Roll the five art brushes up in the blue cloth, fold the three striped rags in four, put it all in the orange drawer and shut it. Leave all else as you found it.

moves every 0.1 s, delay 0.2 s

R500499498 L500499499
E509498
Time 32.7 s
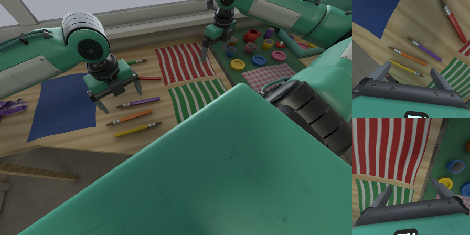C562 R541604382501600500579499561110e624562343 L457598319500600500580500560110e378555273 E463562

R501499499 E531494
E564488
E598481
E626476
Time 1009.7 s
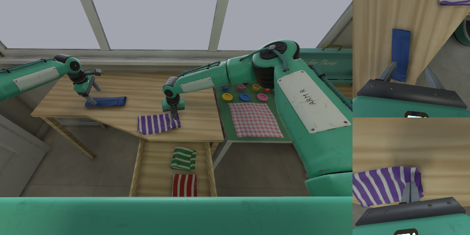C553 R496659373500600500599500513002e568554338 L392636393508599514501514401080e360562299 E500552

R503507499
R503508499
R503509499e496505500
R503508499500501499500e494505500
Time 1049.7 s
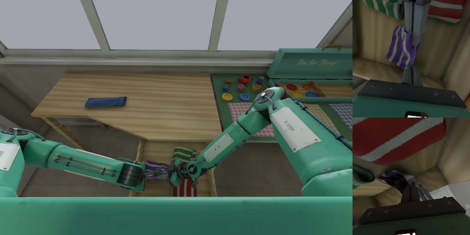C552 R478685300419559499483476404003e582587332 L462685301503598521500521402004e374600300 E500552

R501510491507495498500e493507499 L500509491497500501500
R501509492506495498500e494506499 L500507493497500500500
R501507494505496499500e498506498 L500505495
R501504496503498499500e500505498 L500503496499500500500
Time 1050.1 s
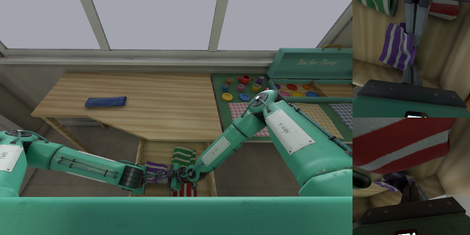C552 R478689296421561499490486402003e579590331 L462689298503599517500517401004e375602300 E500552

R501502498502499499500e501504498 L500501498
Re501501499 L500500499
hold
R501499499500500500500
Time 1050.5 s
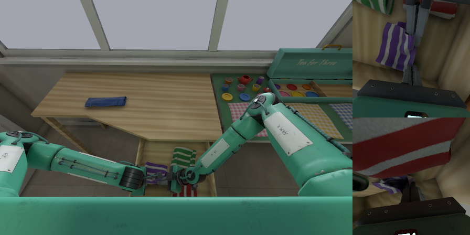C552 R478691295421562500492489401003e579592331 L462691297503599516500516401004e375603299 E500552

R501499499500500500510
R501499499500500500505
Re504502499
R500499499500500500497
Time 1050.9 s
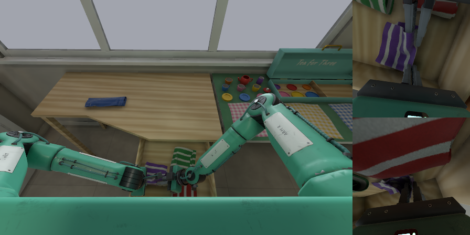C552 R478691295421562500492489401005e580592331 L462690297503599516500516401004e375603299 E500552

Re507505497
hold
hold
hold
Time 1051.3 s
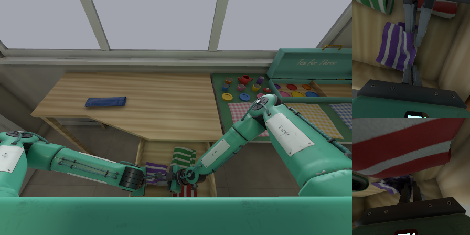C552 R478690295421562500492489401009e582594330 L462690297503599516500516401004e375603299 E500552

hold
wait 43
R500499499500500500504
Re504502498
R501498500
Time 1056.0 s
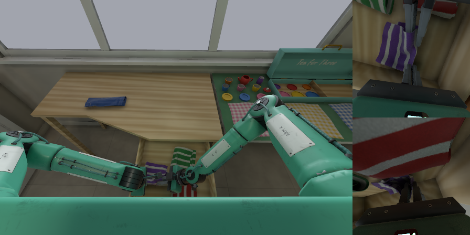C552 R478690295421562499492489401013e581594330 L462690297503599516500516401004e375603299 E500552

R503498500e510504496
R505498499e513504496
R509498499e516504495
R512498500e519503494
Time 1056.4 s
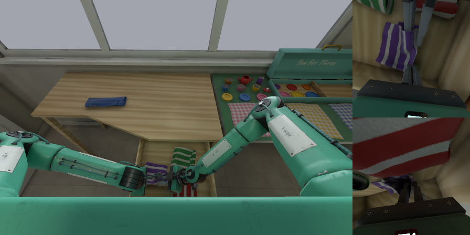C552 R479690295421562499492489401013e585595329 L462690297503599516500516401004e375603299 E500552

R514498500e522503492
R515497499e522502492
R514497499e518500494
R513498500
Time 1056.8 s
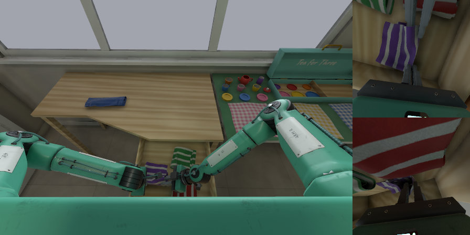C552 R484689296421562500492489401013e593596326 L462690297503599516500516401004e375603299 E500552

R510498500
R507498500
R503499499
hold
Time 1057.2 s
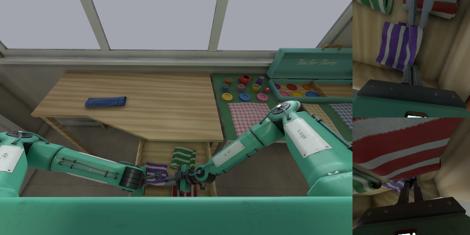C552 R488688296421562500492489401013e598595325 L462690297503599516500516401004e375603299 E500552

hold
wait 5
L500499499500500500510
L500499499500500500506
hold
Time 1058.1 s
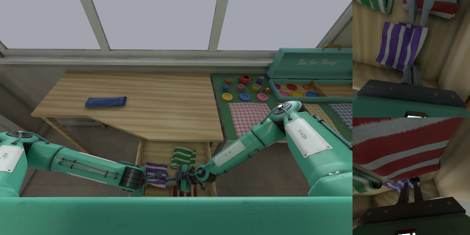C552 R489688296421562500492489401013e598595324 L462690297503599516500516401004e375603299 E500552

hold
L500499500500500500509
hold
hold
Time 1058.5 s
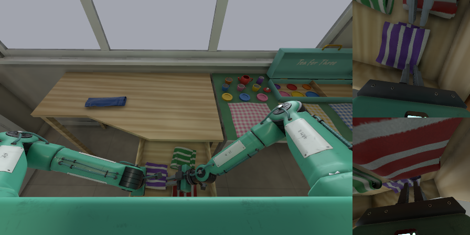C552 R489688296421562500492489401013e598595324 L462690297503599516500516401010e375602299 E500552

hold
hold
L501497499
R501498500 L501493499
L501490499
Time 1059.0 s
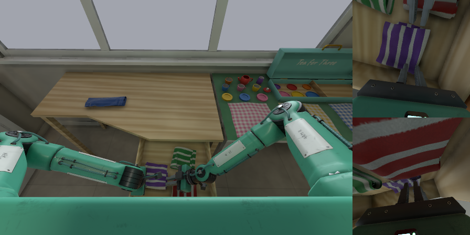C552 R489688296421562500492489401013e598595324 L462690297503599515500515401019e375602299 E500552

L500487499500500500503
R501499499 L500485499
L501483499
R501498499 L501483499
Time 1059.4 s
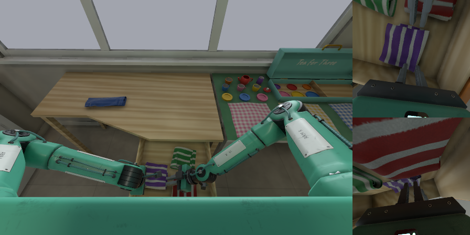C552 R489688296421562500492489401013e598595324 L462685297503599515500515401022e374600300 E500552

R501498499 L501486499
L500493500
hold
hold
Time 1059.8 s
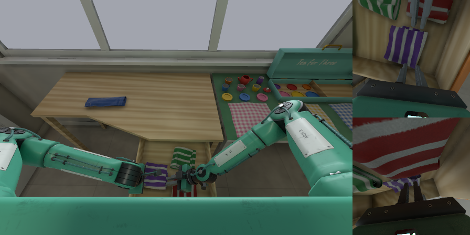C552 R489688296421562500492489401013e598594325 L462680297503599515500515401022e373598300 E500552

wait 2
R502497500500500499500 L500492500500500501503
R503494501501499498500 L500483502499500501507
R504491503502498497500 L500475505e498483508
R506490503502498495500e491478511 L500471507499499500503
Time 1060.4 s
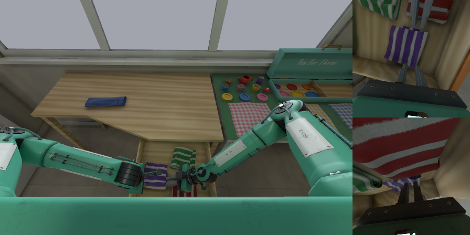C552 R490687296422563500492489401013e597592326 L462677297502599515500515401029e373597301 E500552

R507488504502498494500e492476511 L500468508499499501500
R508487504502498494500e492474511 L499468509499500501503
R508485504502498494500e488470512 L499469511499500501500
R508485505502498493500e487469511 L499473513499500500504
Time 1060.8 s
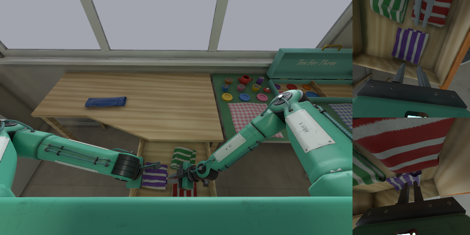C552 R492682298427568499494493400013e594582330 L462664301502599513500513401035e371589304 E500552

R509485505503498493500e489470509 L497477515499500500500
R509485504502498493500e490470508 L494480518499500500505
R508485504502498493500e488471507 L489481522
R506486504502498494500e486470507 L485482526500500500504
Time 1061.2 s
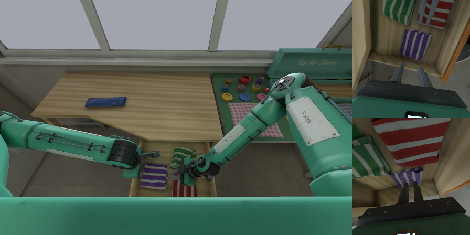C552 R495678299433574499497496400013e590570334 L461655306502599512500512401044e369581305 E500552

R505488503502498495500e487475505 L480482531
R505491503502498496500e494481503 L477483534500500500504
R504493502501499497500e496488501 L474483537
R503495501e498491501 L472484539500500500505
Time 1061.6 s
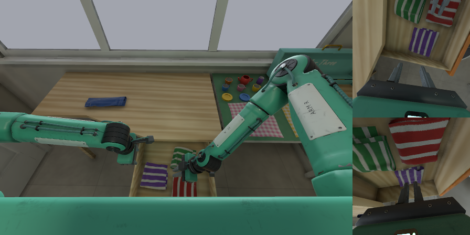C552 R498672301439580499499499400013e585560336 L454648318502599511501511401052e362572300 E500552

R502497500501500499500e498497500 L471486539
L470488539500500499504
L469488540
L470491539500500500504
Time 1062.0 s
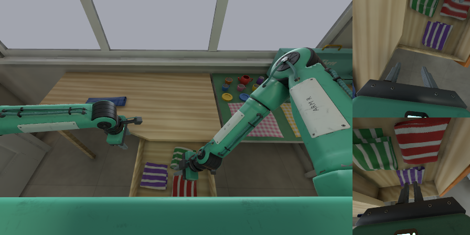C552 R499671302442581500500500400013e585558336 L440641336503599511500511401061e356565293 E500552

L472494538
L473496537500500500503
L474498535
L474499535500500501504
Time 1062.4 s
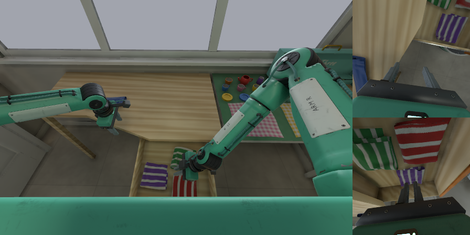C552 R499671302442581500500500400013e585558336 L429639351503599510500510401068e355564291 E500552

L473501536
L472502539500500501503e508499512
L470503540499499501500e510498515
L469503541499499501503
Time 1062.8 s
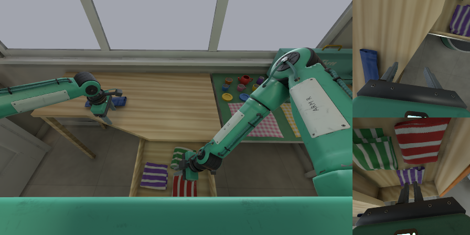C552 R499671302442581500500500400013e585558336 L417639366503600509500509400075e356564293 E500552

L469503540
L470504539500500501503
L471504538500500502500
L473504537499500502503
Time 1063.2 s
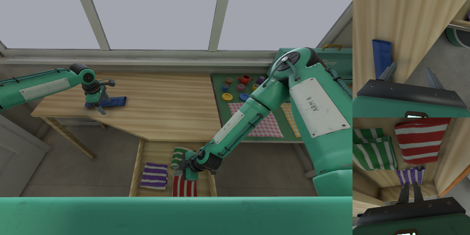C552 R499671302442581500500500400013e585558336 L404641383503600507501507400081e361564299 E500552

L475504533
L478504529500500501503
L481503524500500502500
L485502520500500502503e520502518
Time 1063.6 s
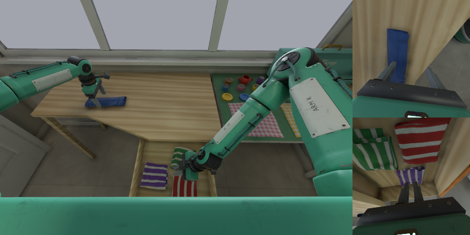C553 R499671302442581500500500400013e585558336 L391643399501600506501506400087e368567307 E500552

L490501514500500501500
L494500509
L497499503
hold
